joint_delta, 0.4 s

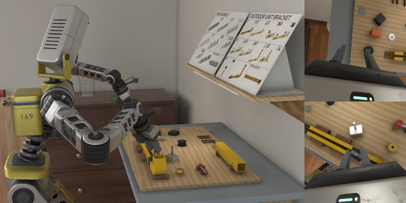R joints 56 66 -55 132 -111 71 26, 413 -175 888, 44 34 -83, 61 -80 -1, 29. L joints 1 101 -3 128 -101 54 37, 418 346 912, 52 -6 -85, -12 -99 0, 56. Torso joints 318. Base. Camera 109 -1802 1431, 18 96 -21, 98 -18 -1

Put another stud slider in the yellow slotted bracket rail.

R573371496326582546309509 L503500498501500500500500 B500500500
